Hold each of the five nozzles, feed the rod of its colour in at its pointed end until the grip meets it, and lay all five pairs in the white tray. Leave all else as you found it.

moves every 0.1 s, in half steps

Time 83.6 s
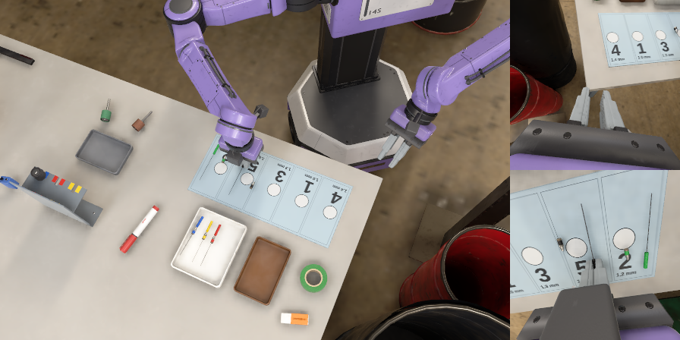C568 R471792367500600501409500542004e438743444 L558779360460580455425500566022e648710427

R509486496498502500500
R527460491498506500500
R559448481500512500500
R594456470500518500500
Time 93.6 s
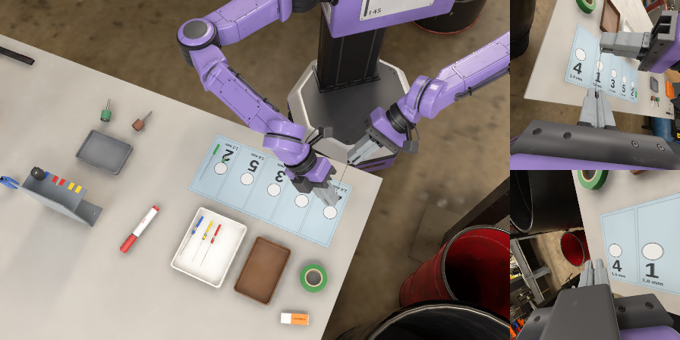C568 R524773334548579463427560533006e449739422 L536771359433565465426442534005e644723421

L499498494
L496500489
L493500487500500500500
L491500483
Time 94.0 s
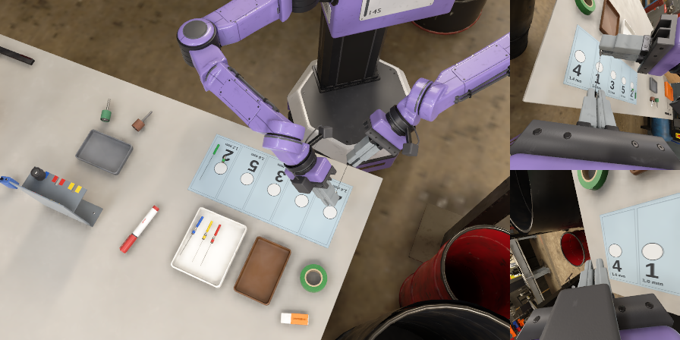C568 R524773333548579463427560533006e449739422 L535771357432564465427441534005e644724420

L490500480
L489500476
L488500472
L486500470
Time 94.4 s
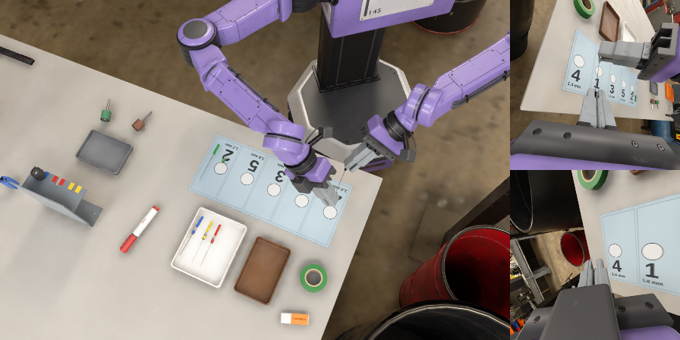C568 R524773333548579463427560533006e449739422 L533771353432565465426441534005e641726419

L486500470
L486500468
L486500468
L485500466
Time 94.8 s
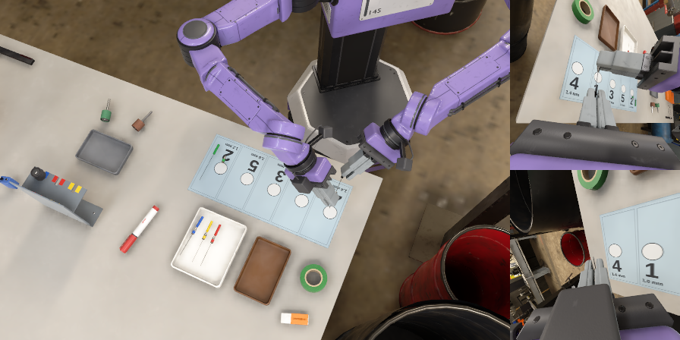C568 R524773333548579463427560533006e449739422 L531771349432565465426441533005e636728418

L485500466
L485498466
L486500470
L487500474
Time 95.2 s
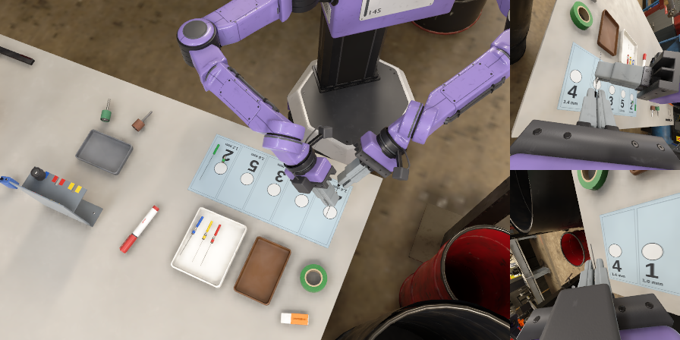C568 R524773333548579463427560533006e449739422 L529771344432565465426441534005e631731417

L490500478
L493500483
L495500487
L497500493
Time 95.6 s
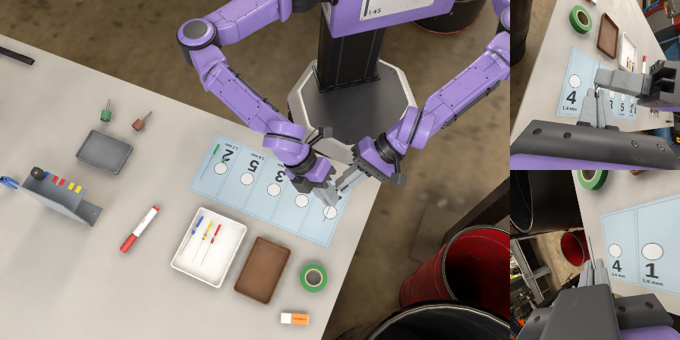C568 R524773333548579463427560533006e449739422 L528771341432565465426441534006e627733417

hold
L500498498500500500509
hold
hold
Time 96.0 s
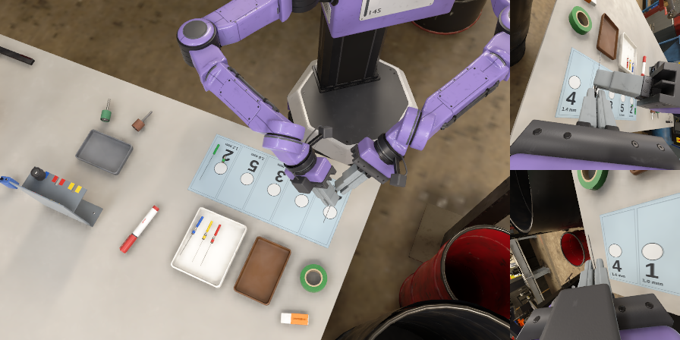C568 R524773333549579463427560533006e449739422 L528771341432565465426441534006e626733417

L500500500
hold
hold
R502500502500500500490 L500500500500500500516
hold
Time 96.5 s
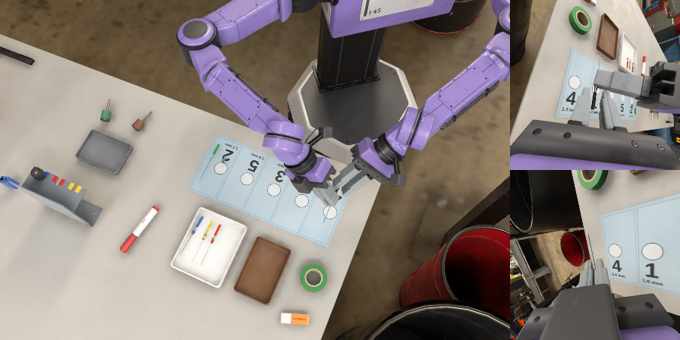C568 R524773333548579463427560533006e449739422 L527771341432565465426441534022e626733417

hold
hold
L512494508499502496500
L532484518496506489500
R480502494503500506500 L553482531494510479500
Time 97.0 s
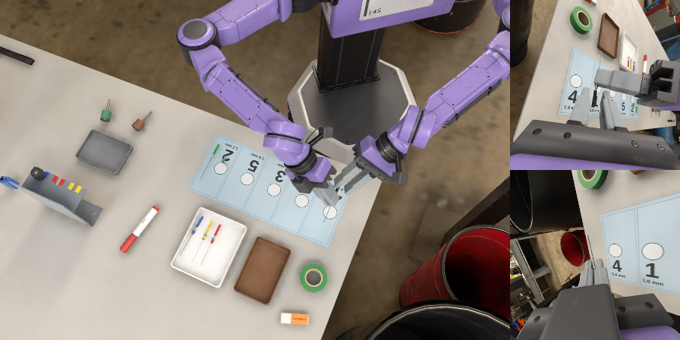C568 R524773333549579463427560533006e449739422 L530770342434566465425444535022e628732417

R450508483507500513500 L567492542490516469500
R413514472510500522500 L572508547485520462500
R387522462513500528500 L572524549482522459500
R372524457514500532500 L572532549480522459500e549446521
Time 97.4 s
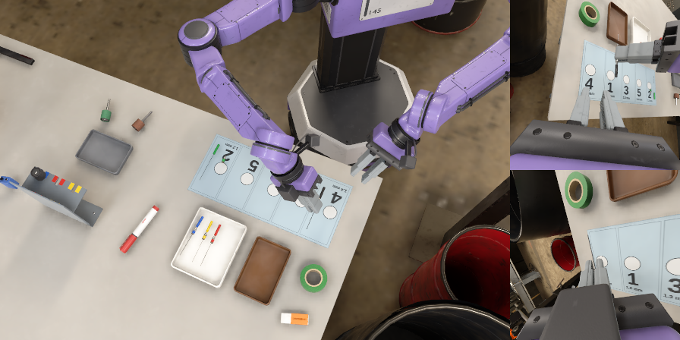C568 R512775329540585467422551536006e449739421 L540771349443575465420461546022e636724419

R365524456517500533500 L572536549478522459500
R361524455515500536500 L572536549474524462500
R359522456515500536500 L572536547472524462500
R359522456515500538500 L567532544471522467500
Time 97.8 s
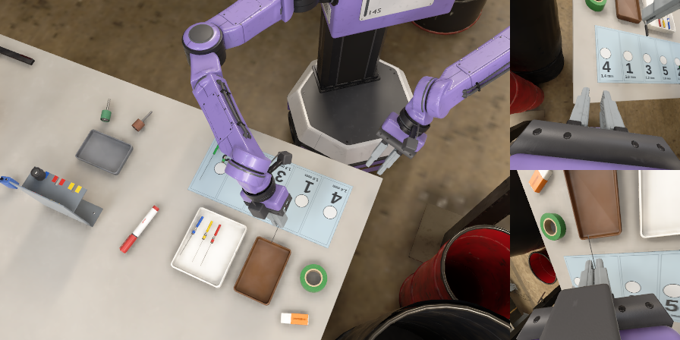C568 R494778324527593474415536539006e452737417 L549775355453579462421481558022e644717423

R359522456515500538500e542496453 L560528539472520471500
R359522456515500538500 L544522530480514479500
R359522456515500538500 L528514519487510486500
R368520458513500534500
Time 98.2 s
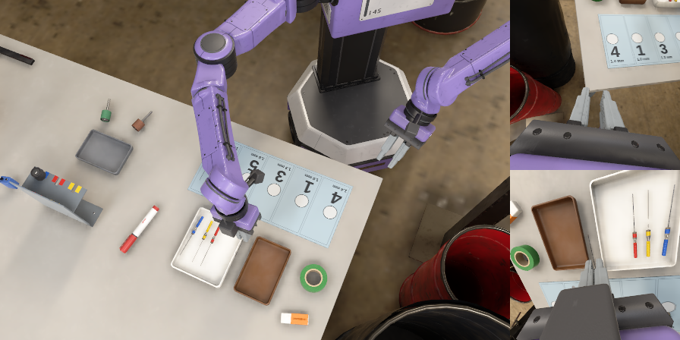C568 R470782316507598483410514541006e459736410 L557779360460580455425499566022e648712426

R383518461512500532500
R411512470509500525500
R444506482 L500498502500500500500
hold
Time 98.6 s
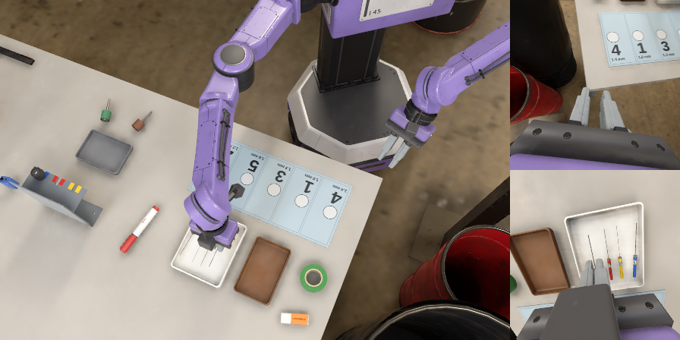C568 R457784312496599488409502541006e470736402 L558780360460580455425500567022e648711426

R489500498 L500498502
hold
hold
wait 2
R502518500 L500500500
